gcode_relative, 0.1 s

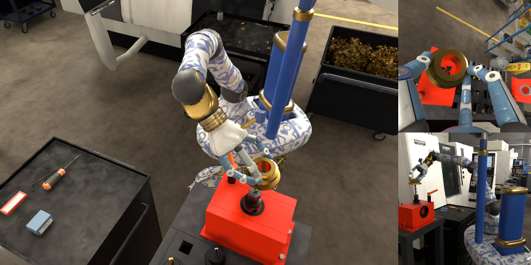R 271 528 1282, -40 62 -67, 82 56 3, 46, tips 0 -71 145, 11 8 148, -5 8 147. Camera 520 839 1824, -24 -65 -72, -94 34 0

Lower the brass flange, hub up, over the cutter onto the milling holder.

G91 G1 X0.1 Y-0.6 Z-16.7 A1.1 B0.7 C-0.5 S31.5
